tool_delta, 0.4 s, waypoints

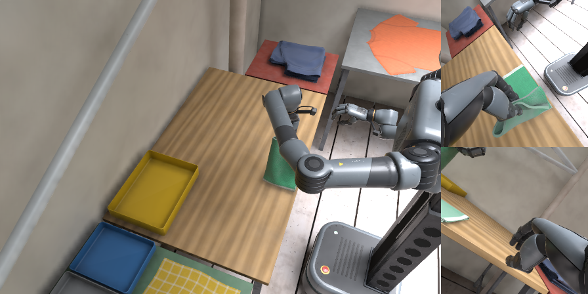R 554 1156 1186, -58 77 28, -70 -64 32, 23, tips 17 27 124, 25 67 124, 6 67 125, -14 67 121. L 272 1010 922, -11 88 -46, -33 -47 -82, 1, tips 17 -33 125, 24 -51 125, 6 -50 124, -13 -47 121. Base. Camera 1234, 0 75 66, 100 0 0

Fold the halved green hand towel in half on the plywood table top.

R500500500500500500501t500500500i500500500m500500500r500500500 L501460508486502498499t504466486i498518491m500508496r500500500 B500500500
